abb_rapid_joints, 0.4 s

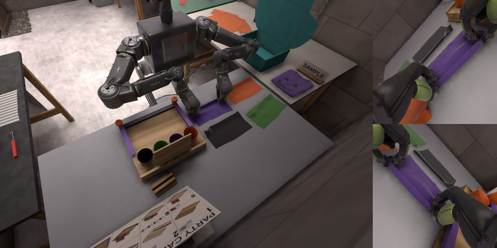R joints 86 42 -86 129 54 -82 74, 420 -84 16, -2 0 -100, 97 25 -2, 0, tips 17 42 122, 24 57 125, 6 57 124, -10 43 56, -22 41 51. L joints 72 43 -70 130 51 -90 66, 420 100 16, -2 0 -100, -97 24 2, 1, tips 17 -42 122, 23 -58 125, 6 -58 124, -10 -43 56, -22 -42 51. Torso joints 238. Base. Camera 874 -416 725, -47 30 -83, 53 85 1
T_ROB_R: MoveAbsJ [85.8,41.8,-85.8,128.7,54.2,-82.0,74.3], vmax, fine, tool0;
T_ROB_R: g_MoveTo 0.2;
T_ROB_R: Set_thumb [17.1,42.2,122.2];
T_ROB_R: Set_index [23.5,57.2,124.7];
T_ROB_R: Set_middle [6.5,57.5,123.9];
T_ROB_R: Set_ring [-9.7,42.8,56.0];
T_ROB_R: Set_little [-21.7,41.5,51.2];
T_ROB_L: MoveAbsJ [72.0,42.6,-70.5,129.6,50.9,-90.1,66.2], vmax, fine, tool0;
T_ROB_L: g_MoveTo 0.5;
T_ROB_L: Set_thumb [16.8,-42.2,122.0];
T_ROB_L: Set_index [23.4,-57.8,124.6];
T_ROB_L: Set_middle [6.2,-57.8,124.2];
T_ROB_L: Set_ring [-10.4,-43.2,55.6];
T_ROB_L: Set_little [-22.0,-42.0,50.9];
Set_torso [237.6];
Set_base [0.0,0.0,0.0];

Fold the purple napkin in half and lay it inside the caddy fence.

T_ROB_R: MoveAbsJ [86.4,41.7,-85.2,128.3,55.4,-82.3,73.7], vmax, fine, tool0;
T_ROB_R: g_MoveTo 0.0;
T_ROB_R: Set_thumb [16.1,49.2,119.2];
T_ROB_R: Set_index [22.9,52.8,123.5];
T_ROB_R: Set_middle [6.3,52.6,121.9];
T_ROB_R: Set_ring [-9.8,42.4,56.1];
T_ROB_R: Set_little [-21.4,41.5,51.2];
T_ROB_L: MoveAbsJ [72.6,42.7,-69.9,129.2,52.0,-90.0,65.2], vmax, fine, tool0;
T_ROB_L: g_MoveTo 0.0;
T_ROB_L: Set_thumb [16.6,-48.8,119.8];
T_ROB_L: Set_index [22.5,-52.8,122.7];
T_ROB_L: Set_middle [5.8,-52.9,122.3];
T_ROB_L: Set_ring [-10.6,-43.6,55.3];
T_ROB_L: Set_little [-21.5,-42.0,50.9];
